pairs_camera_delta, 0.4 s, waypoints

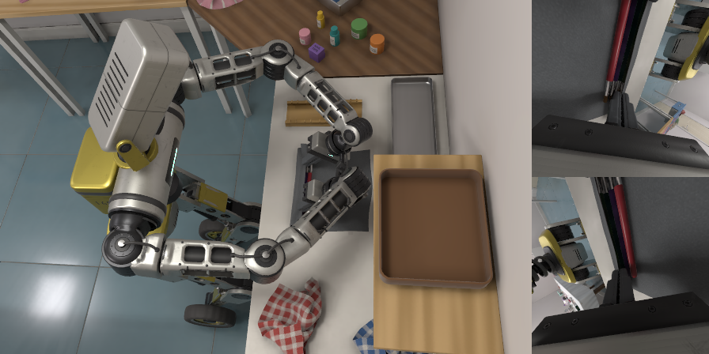R 102 81 1296, -52 32 79, 85 31 43, 2. L 119 -45 1357, -53 33 79, -84 -31 -43, 2. Base. Camera 1222, -17 -45 -88

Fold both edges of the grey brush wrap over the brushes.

R: position x=+1 y=+0 z=-1 rotation rx=+0.0 ry=+0.0 rz=+0.0 grip=-1 | L: position x=+1 y=+0 z=+0 rotation rx=+0.0 ry=+0.1 rz=+0.0
